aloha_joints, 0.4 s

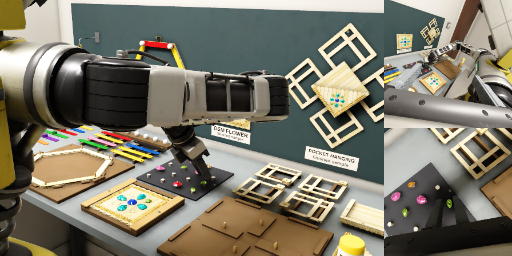R joints 81 35 -104 102 -130 84 115, 492 -192 848, 38 -31 -87, -63 -78 0, 23. L joints 10 51 62 134 -37 91 0, 208 249 1234, 30 -93 -22, -94 -33 12, 110. Torso joints 411. Base. Camera -388 -503 1288, 88 35 -32, 37 -93 2
[0.181, 0.896, 1.074, 2.336, -0.643, 1.596, 0.005, 1.00, 1.406, 0.614, -1.814, 1.787, -2.270, 1.474, 2.002, 0.21, 0.411, 0.000, 0.000, 0.000]

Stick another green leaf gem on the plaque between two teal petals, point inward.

[0.181, 0.896, 1.074, 2.336, -0.643, 1.597, 0.004, 1.00, 1.405, 0.618, -1.815, 1.784, -2.279, 1.465, 1.998, 0.21, 0.411, 0.000, 0.000, 0.000]
